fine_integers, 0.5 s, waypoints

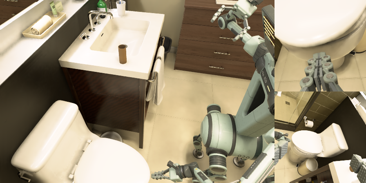R 335 -128 1186, 54 70 -47, 83 -37 41, 116. L 525 304 486, 80 10 -59, 13 -99 0, 0. Camera 537 691 1598, 15 -67 -73, -98 -22 0
33538,-12781,118553,-19312,-16196,-14858,11600,52468,30373,48594,-27464,-1709,-13857,0

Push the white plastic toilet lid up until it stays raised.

33536,-12781,118557,-19307,-16194,-14858,11600,54765,30268,49075,-27497,-1709,-13771,13
